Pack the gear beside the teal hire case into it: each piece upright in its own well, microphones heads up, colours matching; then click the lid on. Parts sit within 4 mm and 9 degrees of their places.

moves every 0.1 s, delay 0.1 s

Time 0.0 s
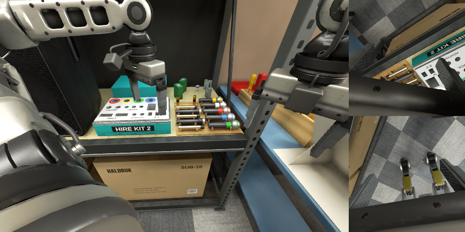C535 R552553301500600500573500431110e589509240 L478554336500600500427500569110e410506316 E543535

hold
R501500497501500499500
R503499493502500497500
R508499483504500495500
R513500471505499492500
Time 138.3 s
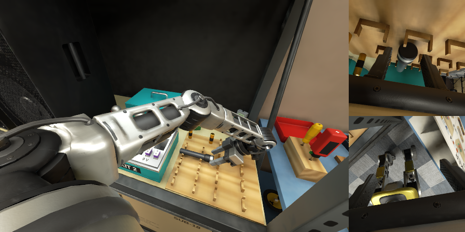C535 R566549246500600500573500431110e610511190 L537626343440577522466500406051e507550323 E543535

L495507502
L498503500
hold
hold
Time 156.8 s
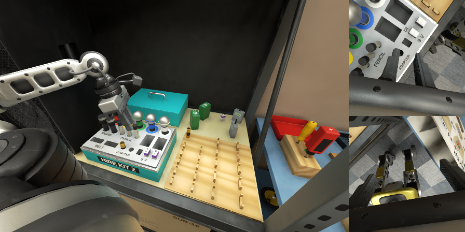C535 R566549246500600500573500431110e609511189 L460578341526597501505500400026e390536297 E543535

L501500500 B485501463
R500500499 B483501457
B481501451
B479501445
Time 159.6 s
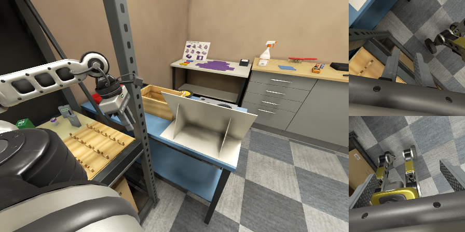C535 R567549246500600500573500431110e609511189 L460578341526597501505500400026e390536298 E543535

B492500480
L499500500 B495500487
R500500501 L499500500 B498500494
B499500497
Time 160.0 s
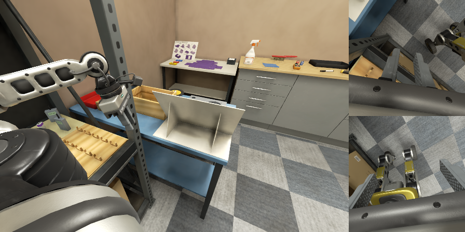C535 R567549246500600500573500431110e610511190 L460578341526597501505500400026e390536297 E543535

B500500495
B500500490
B500500485
B500500481
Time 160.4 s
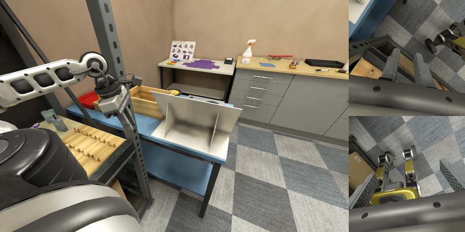C535 R567549246500600500573500431110e610511190 L460578341526597501505500400026e390536297 E543535

B500500476
L501500500 B500500472
B500500468
B500500463
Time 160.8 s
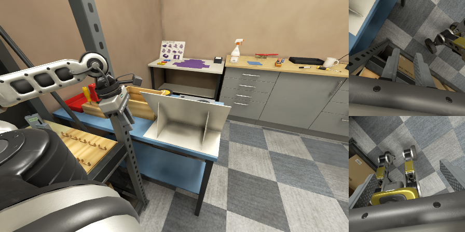C535 R567549246500600500573500431110e609511189 L460578341526597501505500400026e391536298 E543535

B500500459
R500500499 B500500455
B500500451
B500500447
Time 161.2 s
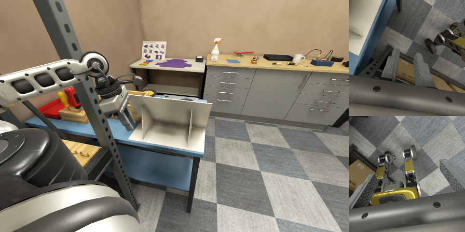C535 R567549246500600500573500431110e609511188 L460578341526597501505500400026e391536299 E543535

B500500444
B500500441
B500500438
L501500500 B500500434
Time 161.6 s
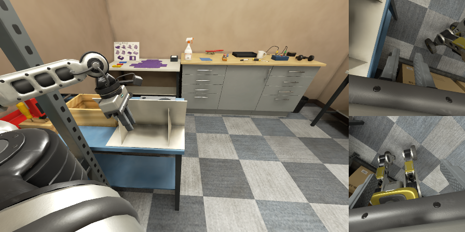C535 R567549246500600500573500431110e610511190 L460578341526597501505500400026e390536297 E543535

B500500431
B500500429
B500500427
B500500424
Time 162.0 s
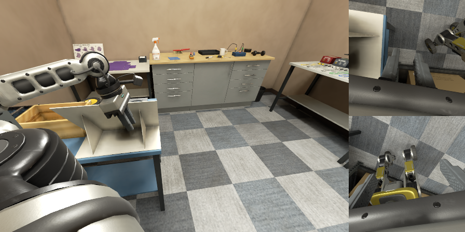C535 R566549246500600500573500431110e610511190 L461578341526597501505500400026e390536297 E543535

B500500422
B500500420
B500500419
B500500418
